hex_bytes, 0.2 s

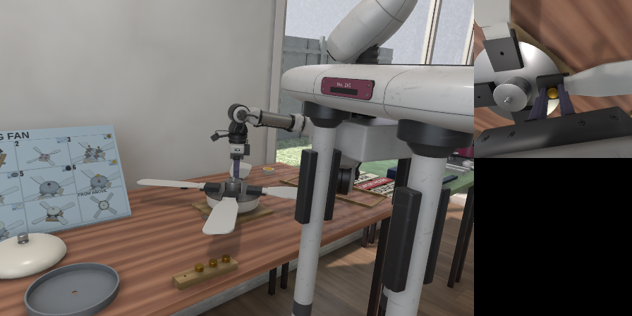R 12 382 1217, 0 100 0, 1 0 100, 20. Base. Camera 490, 1 25 97, 100 -4 0

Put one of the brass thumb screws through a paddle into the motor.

8008008008017FE99CE7E800800800
